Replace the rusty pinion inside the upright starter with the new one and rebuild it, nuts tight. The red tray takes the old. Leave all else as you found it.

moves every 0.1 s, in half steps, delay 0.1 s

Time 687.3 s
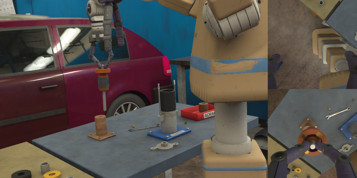C511 R470540604500600500598500482006t500489645i500512646e529464604 L487510458500600500521500598126t500575646i500426647e518437412

B490496433
B491496437
B492496447
B494497462
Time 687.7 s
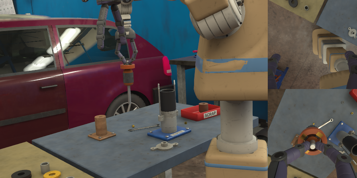C511 R497540623500600500593500463006t500489645i500512646e553464611 L485510477500600500539500592126t500575646i500426647e507437425

R502494494 B497498479
hold
hold
hold
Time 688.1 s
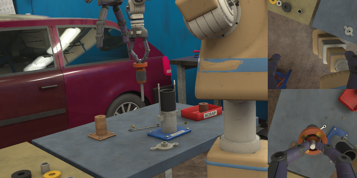C511 R505540627500600500591500458006t500489645i500512646e557464612 L485510482500600500544500590126t500575646i500426647e505437428

hold
hold
R507488492
R510482482
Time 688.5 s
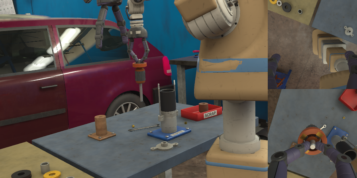C511 R505540627500600500591500458006t500489645i500512646e558464612 L485510482500600500544500590126t500575646i500426647e505437427

R519470471e518474498
R527460459e527460495
R537448445e535452491
R542438434e539450486
